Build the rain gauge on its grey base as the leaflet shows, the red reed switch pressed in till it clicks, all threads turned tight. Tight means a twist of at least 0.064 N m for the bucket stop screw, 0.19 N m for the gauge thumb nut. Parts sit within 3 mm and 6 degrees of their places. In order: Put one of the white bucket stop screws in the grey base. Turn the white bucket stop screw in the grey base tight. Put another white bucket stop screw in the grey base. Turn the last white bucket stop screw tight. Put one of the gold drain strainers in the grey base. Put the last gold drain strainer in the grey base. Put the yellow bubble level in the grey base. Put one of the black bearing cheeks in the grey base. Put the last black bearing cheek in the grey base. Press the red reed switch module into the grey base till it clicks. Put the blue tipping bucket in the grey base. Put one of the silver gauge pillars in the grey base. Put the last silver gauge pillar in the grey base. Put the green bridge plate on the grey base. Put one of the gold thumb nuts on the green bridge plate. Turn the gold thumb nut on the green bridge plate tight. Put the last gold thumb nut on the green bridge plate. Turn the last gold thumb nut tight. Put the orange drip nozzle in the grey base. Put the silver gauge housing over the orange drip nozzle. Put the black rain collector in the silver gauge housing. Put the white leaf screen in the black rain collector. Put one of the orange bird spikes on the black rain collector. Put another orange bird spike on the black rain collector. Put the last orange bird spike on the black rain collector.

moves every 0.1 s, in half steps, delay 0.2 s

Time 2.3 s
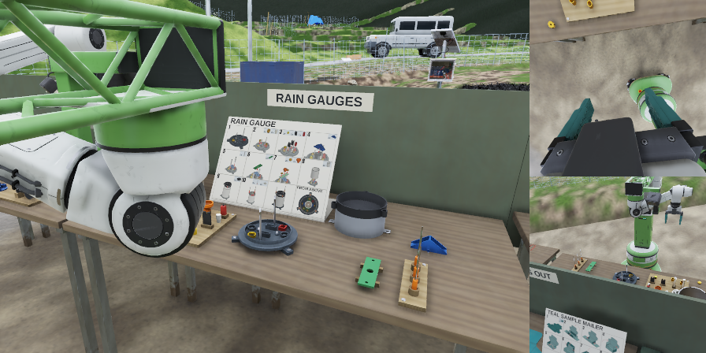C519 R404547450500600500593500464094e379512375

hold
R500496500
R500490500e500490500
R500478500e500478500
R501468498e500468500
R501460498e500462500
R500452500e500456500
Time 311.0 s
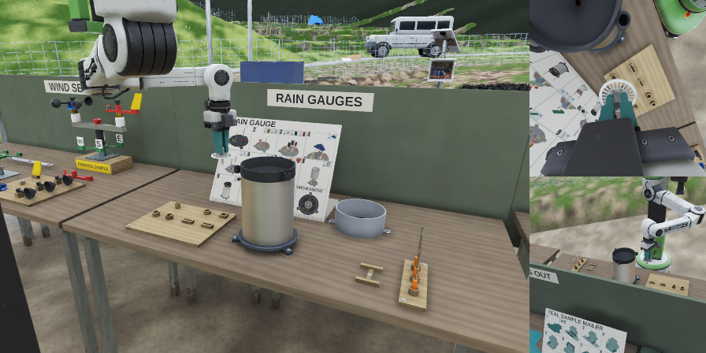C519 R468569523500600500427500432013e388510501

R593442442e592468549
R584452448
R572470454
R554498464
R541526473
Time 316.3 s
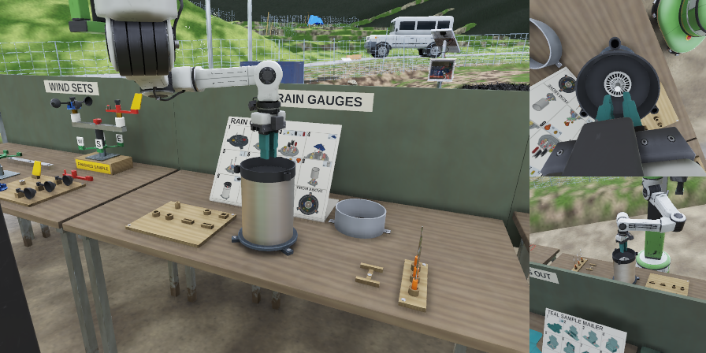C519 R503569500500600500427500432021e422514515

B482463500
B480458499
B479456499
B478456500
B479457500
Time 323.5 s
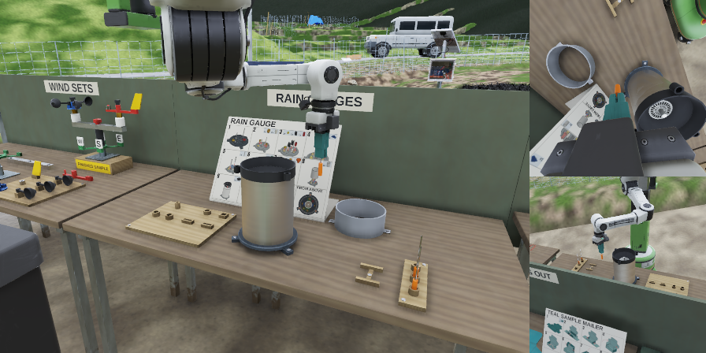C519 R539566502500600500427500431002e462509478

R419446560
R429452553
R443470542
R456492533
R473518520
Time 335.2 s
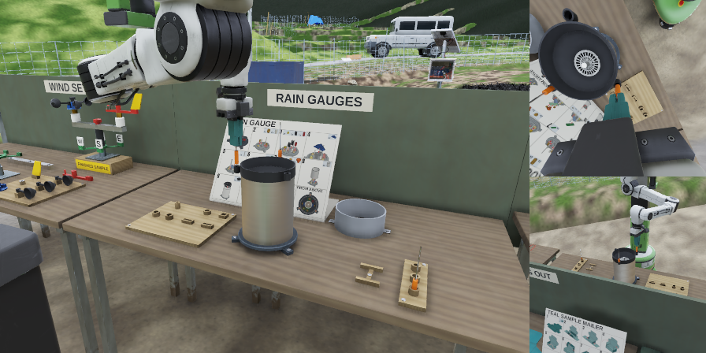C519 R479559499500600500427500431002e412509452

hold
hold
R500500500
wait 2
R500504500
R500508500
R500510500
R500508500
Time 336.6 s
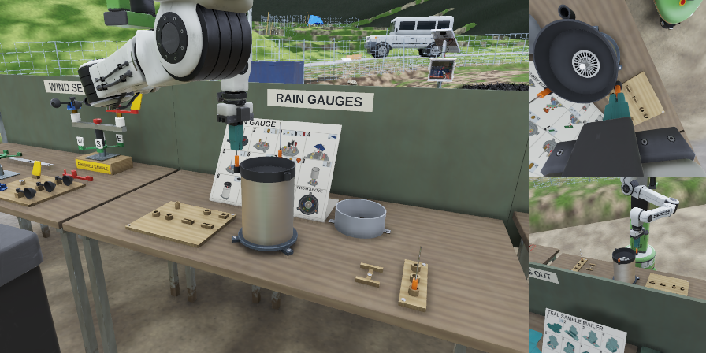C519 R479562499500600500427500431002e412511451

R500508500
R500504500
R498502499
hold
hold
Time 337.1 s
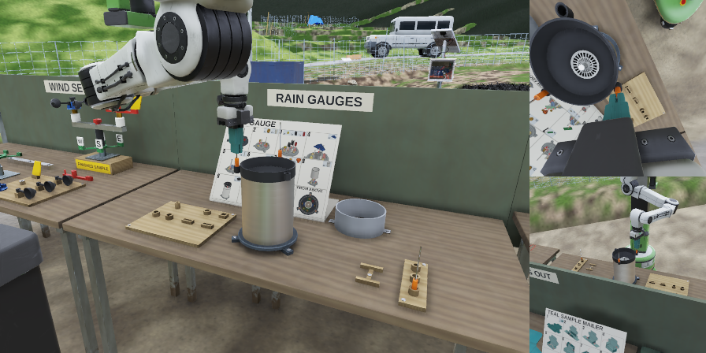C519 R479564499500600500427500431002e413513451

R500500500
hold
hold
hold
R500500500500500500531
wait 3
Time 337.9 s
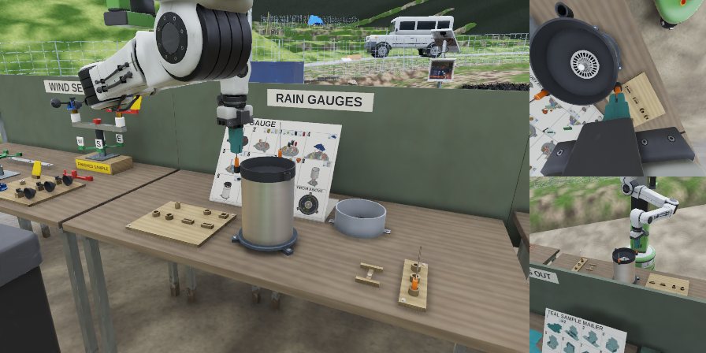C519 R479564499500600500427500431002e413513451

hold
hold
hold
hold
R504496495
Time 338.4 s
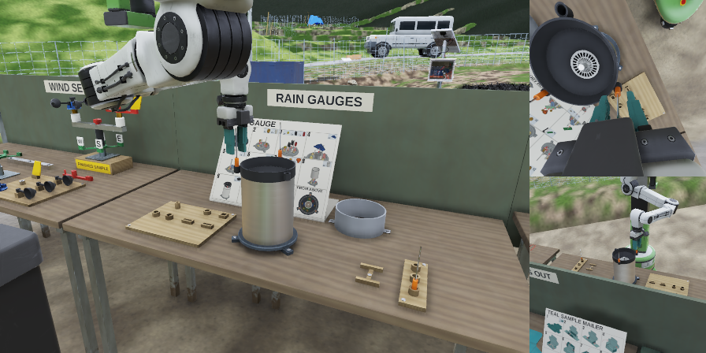C519 R479564499500600500427500431033e413513451

R513492486
R526488472500500500493
R542484458
R558486447
R574502444
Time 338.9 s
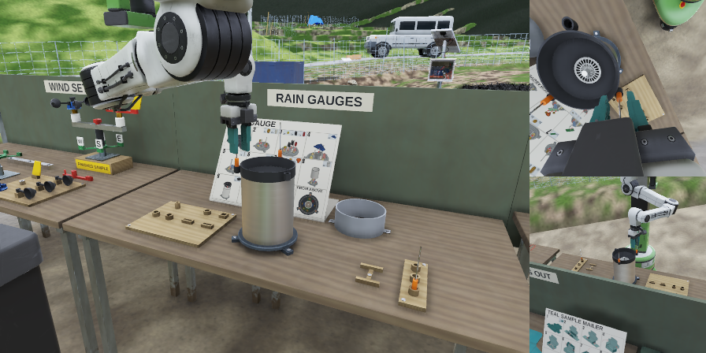C519 R483563495500600500427500431033e413513452

R589520442e550516539
R601530439
R607532437
R607532435
R607532435
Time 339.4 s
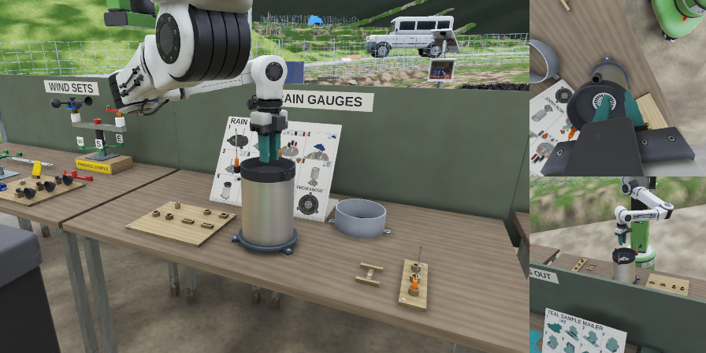C519 R506566480500600500427500431026e424516460

R607532435
R607532435
R607532435e613524526
R607532435
R607534437
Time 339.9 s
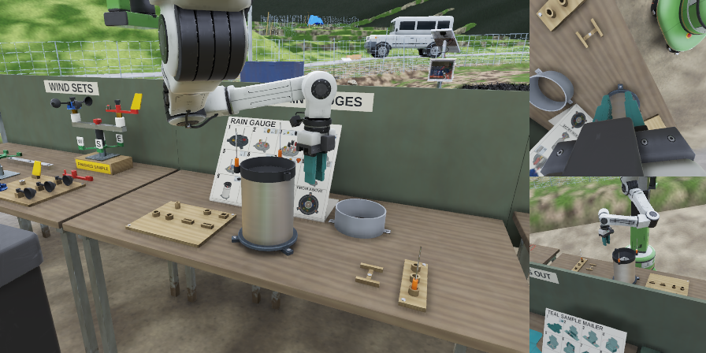C519 R535575462500600500427500431026e451526471

R606534434
R606532434
R607530437
R607532437e619510476
R600530441
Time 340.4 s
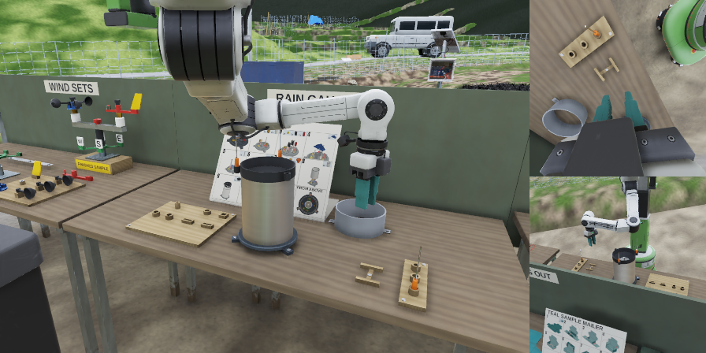C519 R564584445500600499427500431026e483533472

R589526447
R570524458
R551526471
R530526483500500500500
R512526492
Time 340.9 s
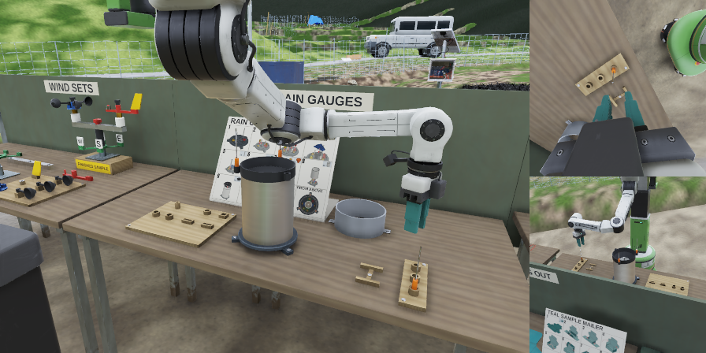C519 R588592431500600500427500431026e510535464

R504522497
R502514501
hold
hold
R498500499
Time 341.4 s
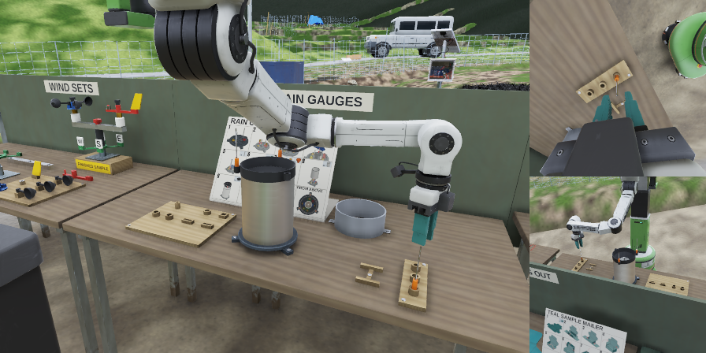C519 R591598430500600500427499431026e514538461

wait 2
R501514503
R501532503
R499550502
R500560500e497518488
R500566500
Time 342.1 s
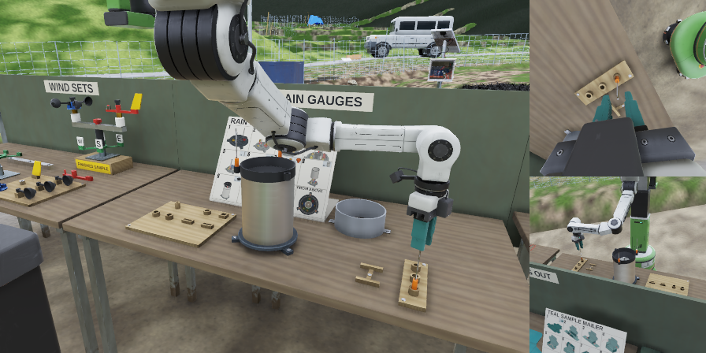C519 R591602430500600500427499431026e514539460

R500564500
R500550500
R500534500501500498474
R500518500
R498506499
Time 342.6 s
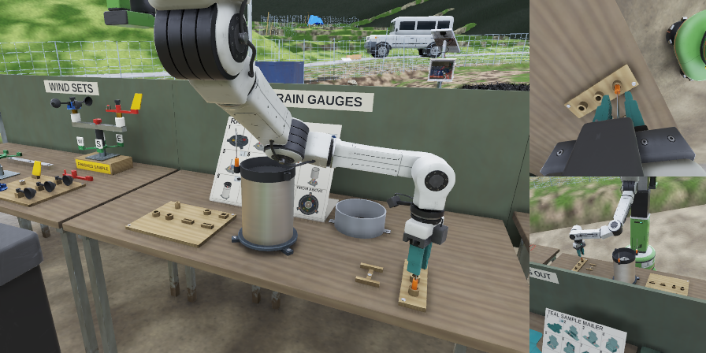C519 R591618430500600500427499431026e513545456

hold
hold
hold
hold
hold
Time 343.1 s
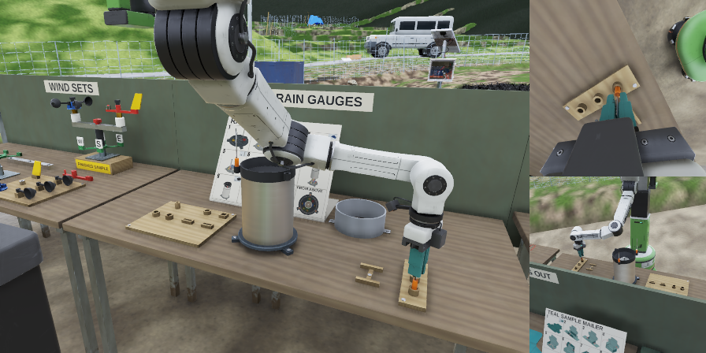C519 R590620430500600500427500431006e513546455

R500496500
R500484500
R499468502
R490450507
R481438513
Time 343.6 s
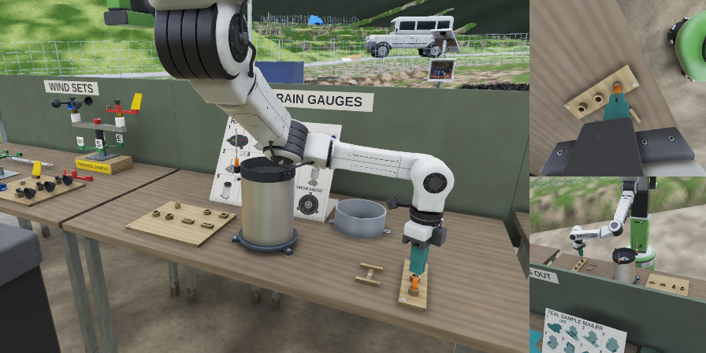C519 R590617430500600500427500431002e513546456

R460436530e463472538
R438440544
R421438556
R412436561
R409434563
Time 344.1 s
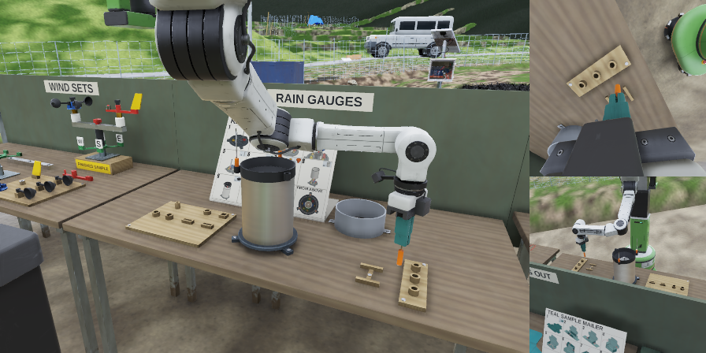C519 R580602438501600500427501431002e504540464

R409432563e403460532
R409432563
R408432565
R410432566
R411432564
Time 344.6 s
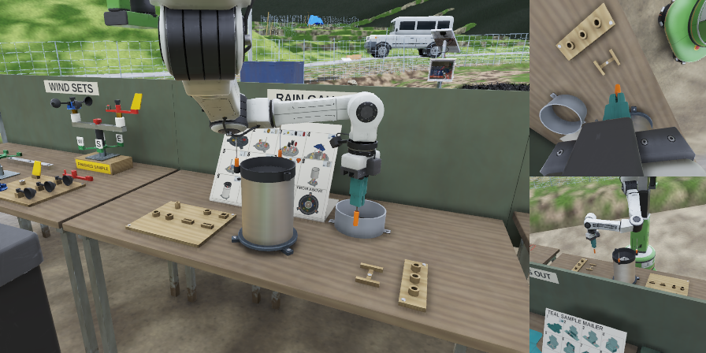C519 R555583454501600500427501431002e477531473

R411434564
R411434564e408434499
R414436561e413418497
R419440555e424432489
R434452547
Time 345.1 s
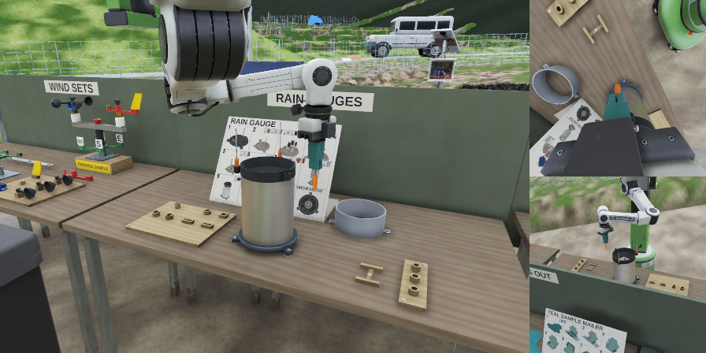C519 R531565472500600500427500431002e451519473

R448464535
R464480525
R477498516
R490512507
R497518501
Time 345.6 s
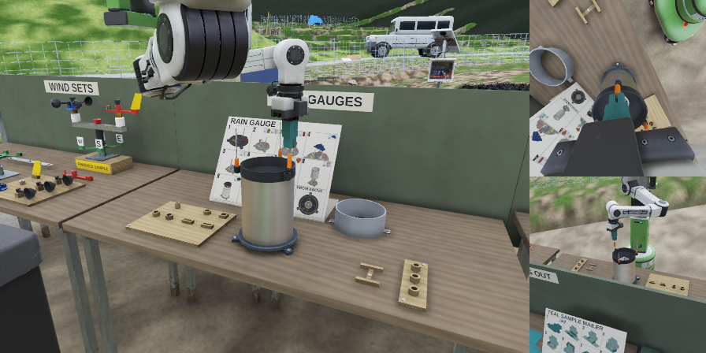C519 R516556482500600500427500431002e436508470

R500512500
R500506500
R500502500
hold
hold
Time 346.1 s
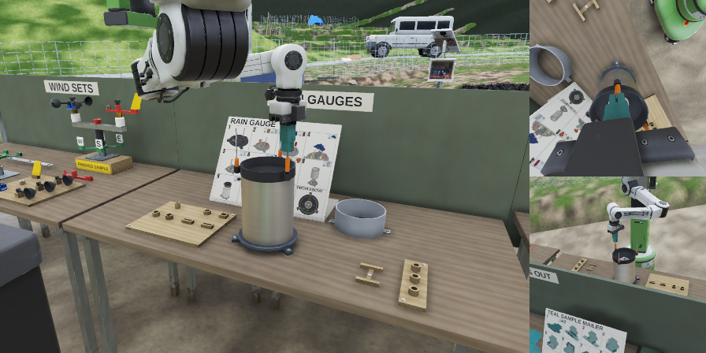C519 R515559482500600500427500431002e435510469

R500502500
R499506502
R499508502
R500510500
R501510498
R500510500
R500510500
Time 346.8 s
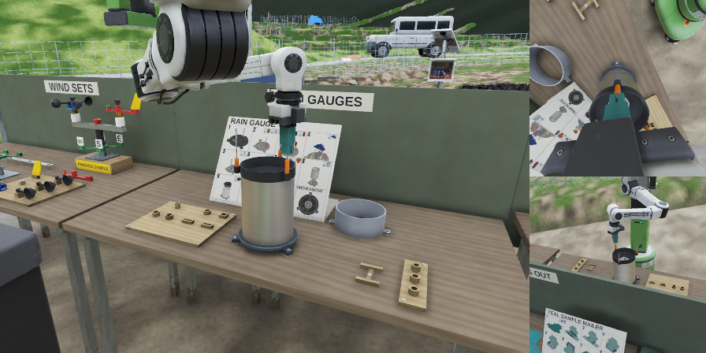C519 R515561483500600500427500431002e435511468

R500510500
R501510498
R501508498
R500506500
hold
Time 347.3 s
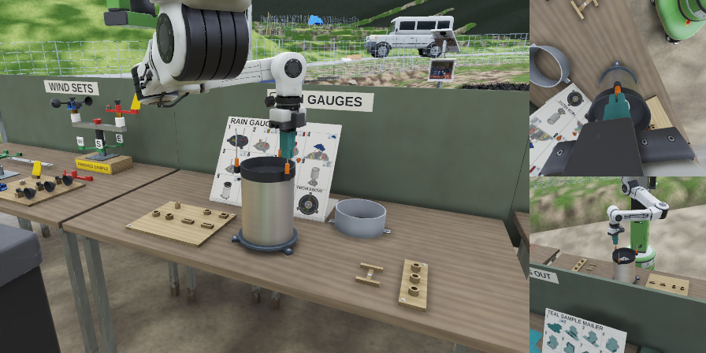C519 R515564483500600500427500431002e435513468

R500502500
hold
hold
R500500500
hold
hold
hold
R500500500500500500531
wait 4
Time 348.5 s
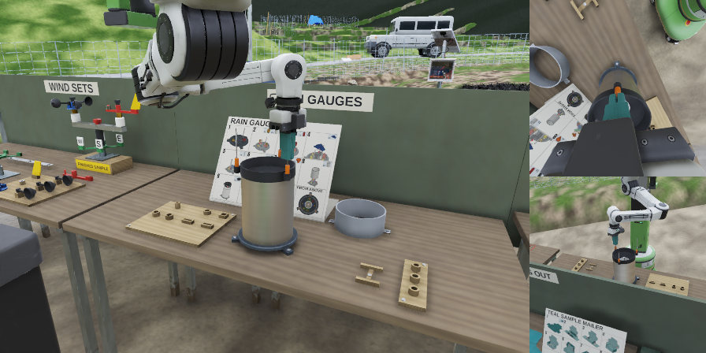C519 R515564483500600500427500431006e435513468

hold
hold
hold
R504498495
R511498485
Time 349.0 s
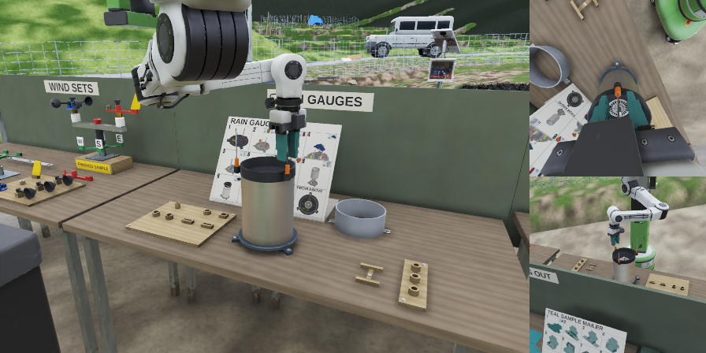C519 R515564483500600500427500431033e435513468

R523496475
R537492462
R553488452
R571488447
R577490448
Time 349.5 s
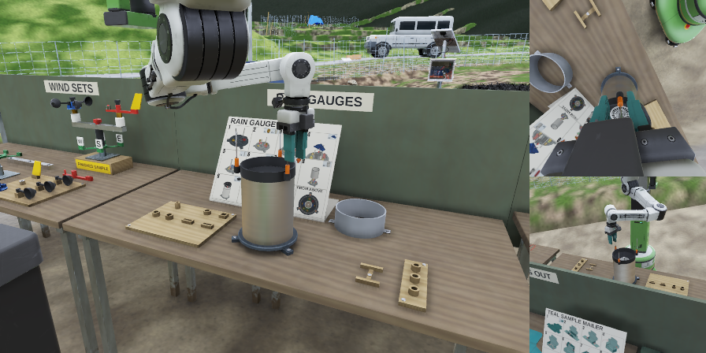C519 R522563476500600500427500431033e439514470

R571494456e577496525
R556494464
R540496475
R525498485
R510498493
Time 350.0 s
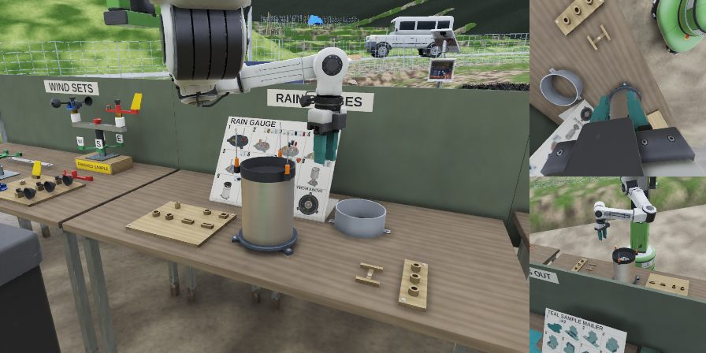C519 R539561465500600500427500431033e457513477

hold
hold
hold
hold
hold
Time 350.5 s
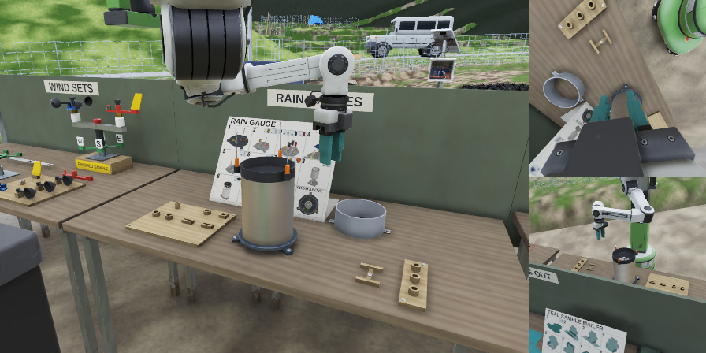C519 R542561463500600500427500431033e461514477

hold
hold
hold
hold
hold
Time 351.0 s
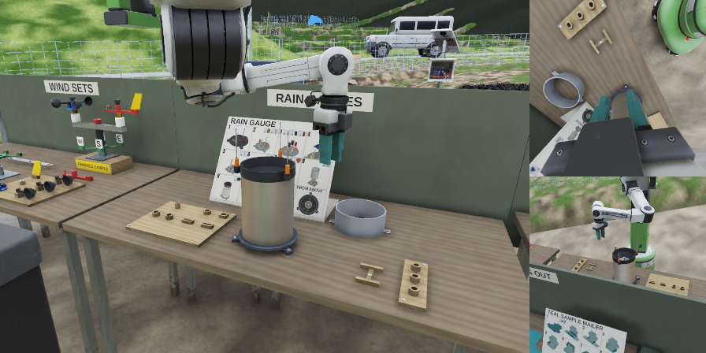C519 R542561463500600500427500431033e461514477

done
